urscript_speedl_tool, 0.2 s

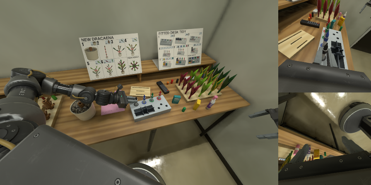R 610 496 224, -39 91 16, -37 0 -93, 110. L -29 527 420, 84 46 28, 32 0 -95, 15. Base. Head 22 47. Camera 629, 0 73 68, 100 0 0

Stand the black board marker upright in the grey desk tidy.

speedl(in_tool([0.000, 0.000, 0.000, 0.00, 0.00, 0.00]), a=5) # right
rq_move(0) # right
speedl(in_tool([0.000, 0.000, 0.000, 0.00, 0.00, 0.00]), a=5) # left
rq_move(194) # left
set_base([0.000, 0.000, 0.00])
set_head([0.00, 0.00])
